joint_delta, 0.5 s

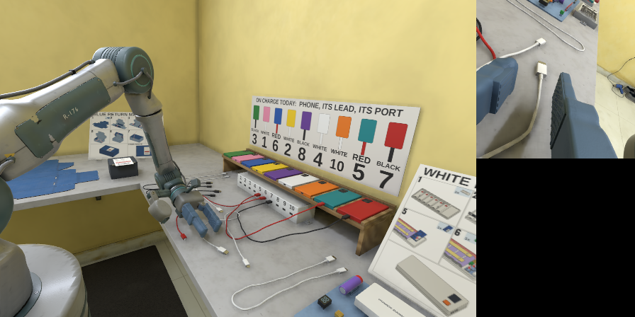R joints -61 56 105 -53 82 -27, 394 250 40, 45 -84 -32, -84 -52 19, 40. Torso joints 143. Base. Camera 357 -332 426, 20 94 -28, 98 -20 4

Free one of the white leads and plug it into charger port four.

R519467565436458570500 B500500500
